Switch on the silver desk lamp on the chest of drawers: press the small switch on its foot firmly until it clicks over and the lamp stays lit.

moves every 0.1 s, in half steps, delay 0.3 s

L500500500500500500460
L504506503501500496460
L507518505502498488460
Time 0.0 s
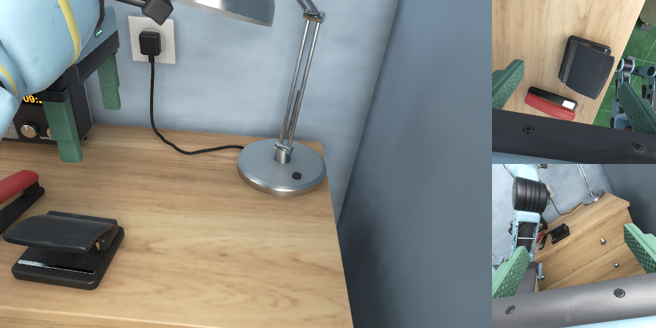C535 R469548195520507598593530478110e444612106 L459560348501600499493499400110e454537278

L516530512503496480460
L524540517504494474460
L533544525506494471460
L540544530507494467460
L550542533505492466463e523526511
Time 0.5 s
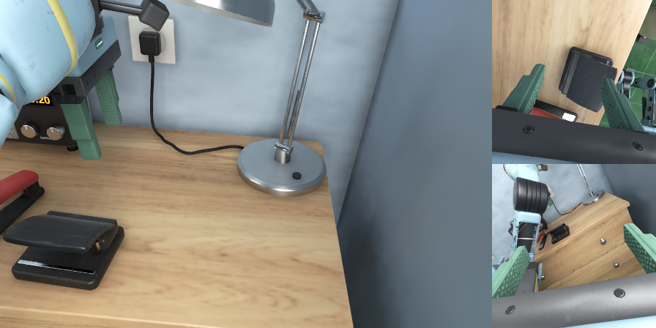C535 R469548195520507598593530478110e444612106 L463566350514599502496502400051e454538277

L555540538504490468500e526530518
L565536543504488468500
L570534546504488468500
L578532547504486468500e531544524
L584530550502484470500e531546526
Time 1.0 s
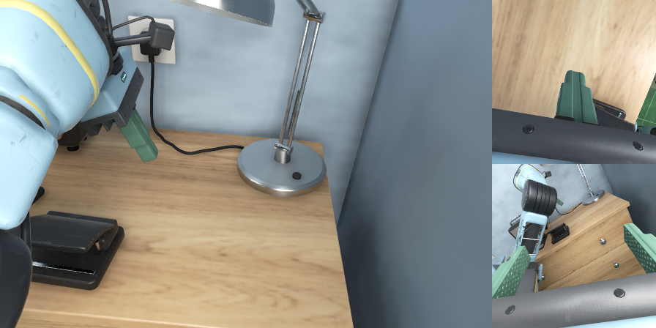C535 R469548195520507598593530478110e444612106 L476577360542590509506507400000e459544280

L588528548502484474500
L589524544501482476500
L588522538499482478500
L586522534498482482500
L575520526498484486500
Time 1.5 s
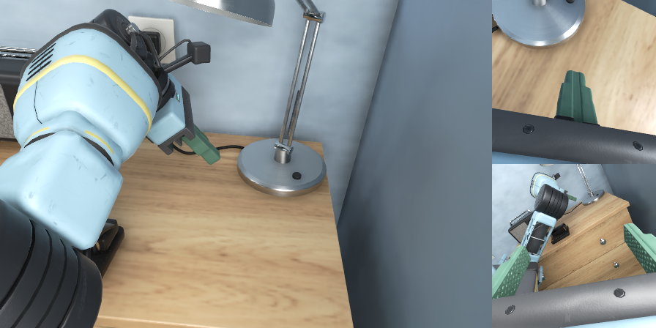C535 R468548195520507598593530478110e444612106 L499585373562577518523505403000e465553286

L556516516497486490500
L533508507499490494500
L514502502
hold
hold
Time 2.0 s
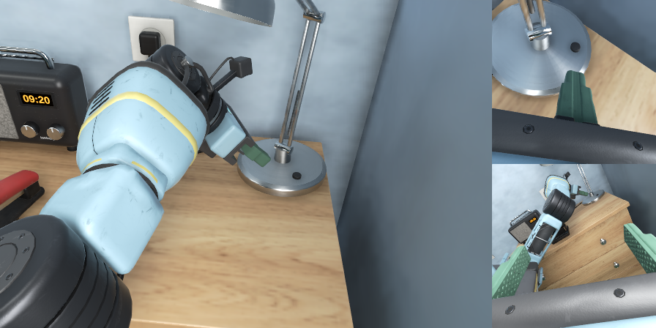C535 R469548195520507598593530478110e444612106 L515590379567570526536500407000e468560289

L523504509
L548508519
L561518525
L561524525
L546526518
L529528510
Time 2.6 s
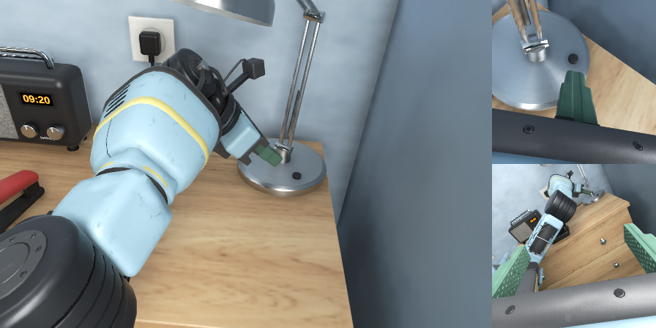C535 R469548195520507598593530478110e444612106 L522591382567570526536500407000e469563294

L513526506
L504522501
L500516500
L500512500
L500510500
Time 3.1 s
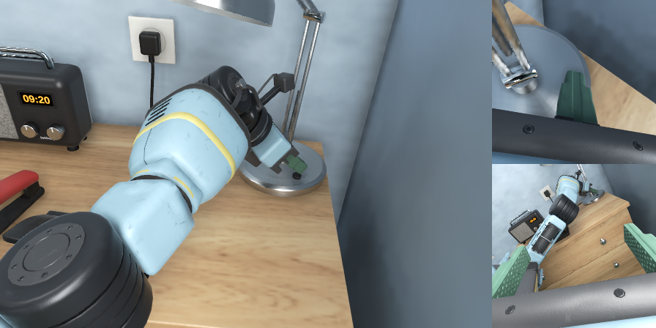C535 R469548195520507598593530478110e444612106 L531598385567570526536500407000e470567298

hold
hold
L500490500
L496472499
L483458494
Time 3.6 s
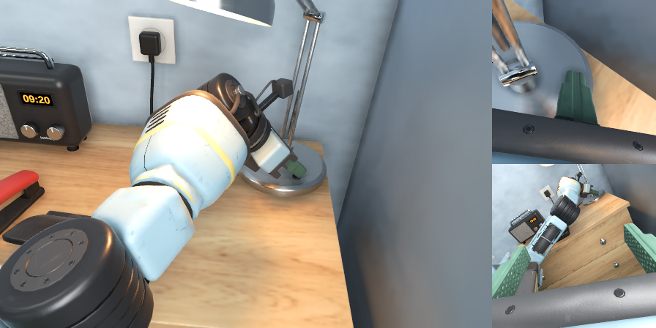C535 R468548195520507598593530478110e444612106 L531599385568569526536500407000e471568298

L463456487500500500540
L442456478500500500540
L425458472500500502540
L412462466500500502540
L406470463500500500540
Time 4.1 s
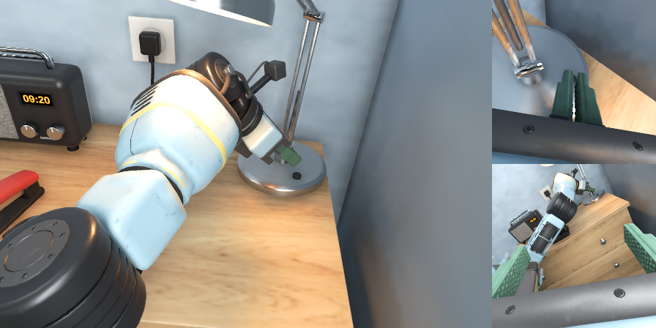C535 R469548195520507598593530478110e444612106 L524590383567569526536500407019e469562294

L404476465500500500540
L408482467500502502540
L418486469498502502533
L433490475e500502484
L452494481e507514491
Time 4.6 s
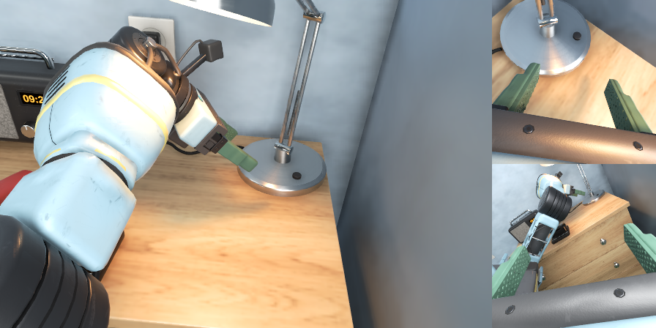C535 R469548195520507598593530478110e444612106 L499582373567569526536500407091e465553282

L471498490e503504494
L486498496
hold
hold
hold
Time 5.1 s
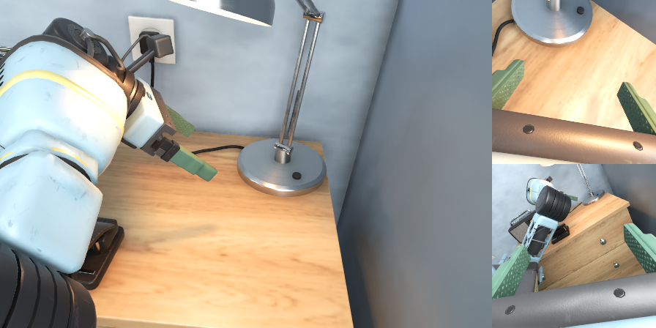C535 R468548195520507598593530478110e444612106 L488580369567569526536500407110e465552280

hold
hold
hold
hold
hold
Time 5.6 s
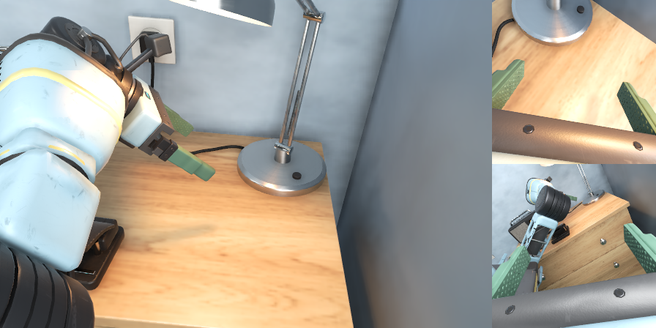C535 R468548195520507598593530478110e444612106 L488580369567570525536500407110e465552280

hold
hold
hold
hold
hold
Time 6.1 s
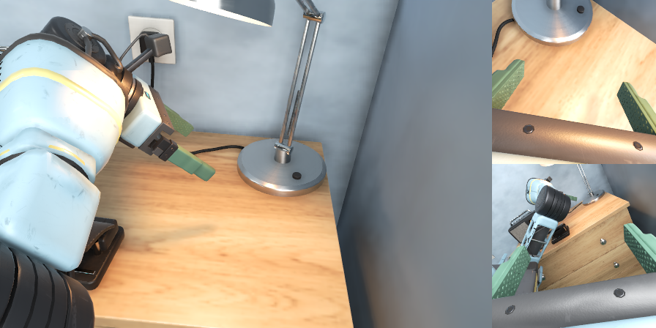C535 R469548195520507598593530478110e444612106 L488580369567570525536500407110e465552280

done
